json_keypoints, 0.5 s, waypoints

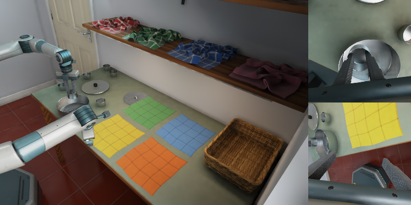R 696 -335 948, 2 61 -79, -5 -79 -61, 128. L 665 134 880, 0 0 -100, 88 -47 0, 32. Base. Camera 666 -1127 1647, 35 74 -58, 91 -40 4
{"right": {"points": [693.9, -408.2, 1043.1, 700.1, -276.6, 993.0, 692.7, -393.7, 902.9]}, "left": {"points": [664.8, 134.1, 999.8, 688.0, 121.5, 879.9, 642.1, 145.9, 879.7]}, "base": [0.0, 0.0, 0.000]}

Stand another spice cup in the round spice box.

{"right": {"points": [693.9, -407.9, 1043.2, 700.2, -276.3, 993.1, 692.7, -393.5, 903.0]}, "left": {"points": [664.9, 134.9, 959.1, 691.4, 120.5, 839.2, 638.9, 148.4, 838.9]}}
